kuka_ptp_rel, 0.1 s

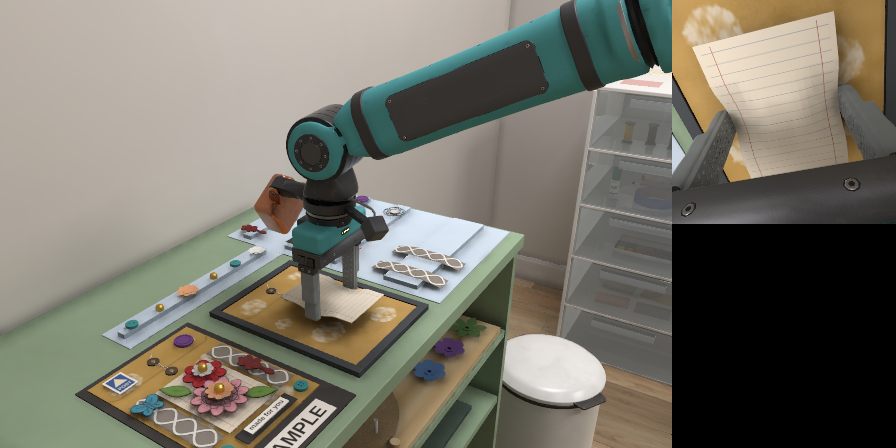R joints 3 -2 117 0 65 8, 606 -33 27, 0 0 -100, 19 98 0, 81. Camera 290 671 494, 36 -83 -42, -92 -39 -2

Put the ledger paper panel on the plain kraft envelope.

PTP_REL {A1 -0.01, A2 0.02, A3 0.06, A4 0.00, A5 -0.08, A6 0.01}
GRIP(80.8)
